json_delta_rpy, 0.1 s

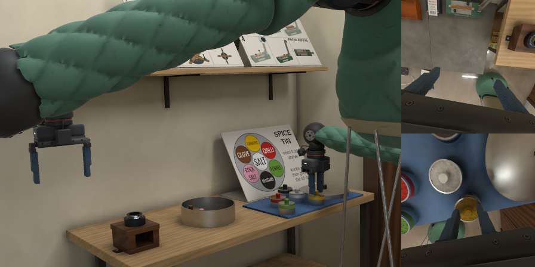R 743 -384 880, 0 0 -100, 13 -99 0, 34. L 630 563 1084, 0 0 -100, 0 -100 0, 110. Base. Camera -499 846 1295, 85 -51 -11, -52 -86 -4

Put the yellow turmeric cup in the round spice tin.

{"right": {"position": {"x": 0.1, "y": -0.5, "z": 0.0}, "rotation": {"roll": -0.1, "pitch": 0.1, "yaw": 0.0}, "grip": 0.00}}
